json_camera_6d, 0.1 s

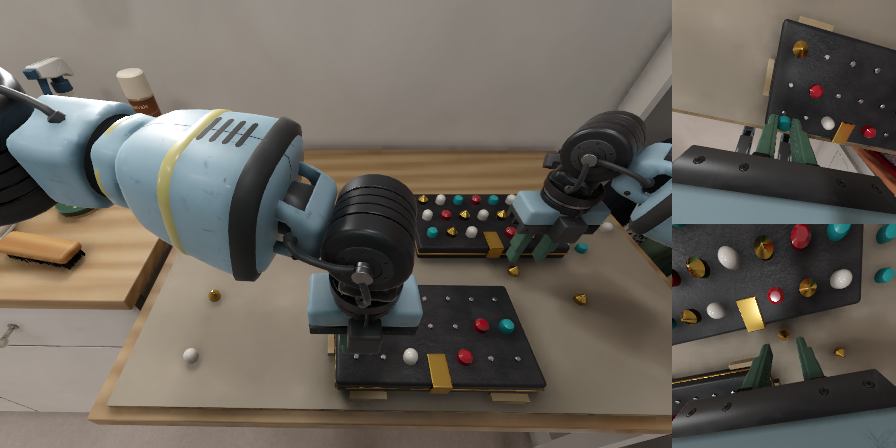R 325 51 524, 0 70 72, 100 0 0, 34. L 28 152 393, 0 70 71, 100 1 -1, 18. Base. Head 0 46. Camera 479, 0 -70 -72
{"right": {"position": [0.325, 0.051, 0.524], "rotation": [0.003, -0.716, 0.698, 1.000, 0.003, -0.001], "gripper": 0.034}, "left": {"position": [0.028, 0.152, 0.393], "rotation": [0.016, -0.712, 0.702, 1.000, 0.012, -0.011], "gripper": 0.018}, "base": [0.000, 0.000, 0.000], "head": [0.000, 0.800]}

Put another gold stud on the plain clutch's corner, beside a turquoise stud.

{"right": {"position": [0.325, 0.057, 0.531], "rotation": [0.003, -0.716, 0.698, 1.000, 0.003, -0.001], "gripper": 0.034}, "left": {"position": [0.028, 0.161, 0.400], "rotation": [0.018, -0.712, 0.702, 1.000, 0.013, -0.012], "gripper": 0.000}, "base": [0.000, 0.000, 0.000], "head": [0.001, 0.800]}
